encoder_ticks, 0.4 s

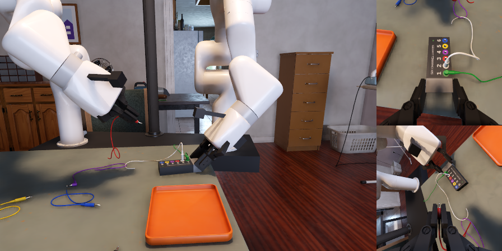R joints 8 24 24 100 44 67 -53, 464 80 958, -40 65 -65, 72 -21 -66, 6. L joints 9 -3 -18 153 69 47 -138, 422 261 831, 22 -67 -70, -95 -31 0, 44. Camera 1050 296 1074, -97 -11 -24, -11 99 -1
2142,2321,2322,3186,2552,2812,1449,6,2146,2008,1847,3791,2834,2587,478,44

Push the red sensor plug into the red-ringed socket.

2277,2255,2280,3167,2435,2832,2132,0,2146,2008,1847,3791,2835,2587,477,35
